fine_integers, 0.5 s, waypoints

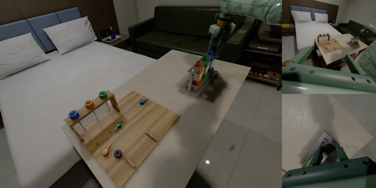R -118 -789 169, 1 -16 -99, -100 -7 0, 42. L 394 108 425, 14 -93 -35, -99 -13 -6, 110. Base. Camera 350 -117 509, -1 -74 -67, -99 12 -12
-11754,-78865,16856,22172,-20633,1722,4249,39449,10783,42510,15670,-14259,11467,11000,0,0,0

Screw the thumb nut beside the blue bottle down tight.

-11718,-78902,16911,22946,-21345,122,4249,39469,10780,42504,15673,-14261,11465,11000,4,5,1
